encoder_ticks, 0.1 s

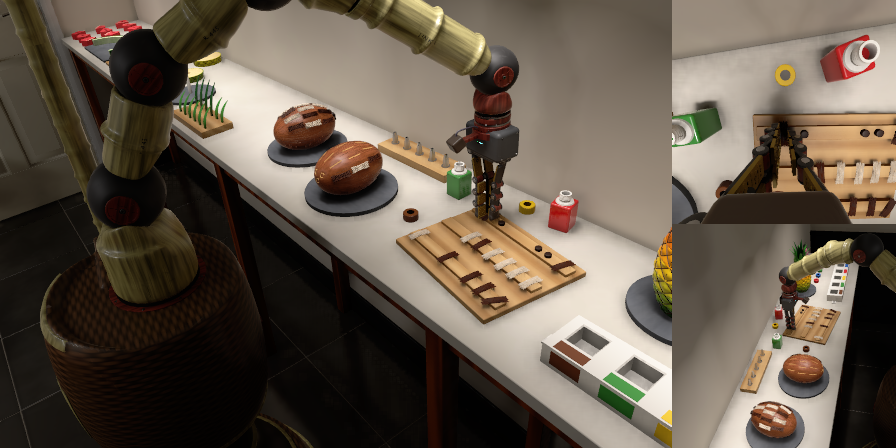R joints 15 25 25 76 -2 54 -17, 667 -179 890, 1 -3 -100, 5 -100 3, 11. Torso joints 129. Base. Camera 48 -921 1510, 30 77 -55, 90 -43 -11
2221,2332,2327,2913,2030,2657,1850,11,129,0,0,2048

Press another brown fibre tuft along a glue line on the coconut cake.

2220,2326,2324,2914,2030,2664,1851,9,129,0,0,2048
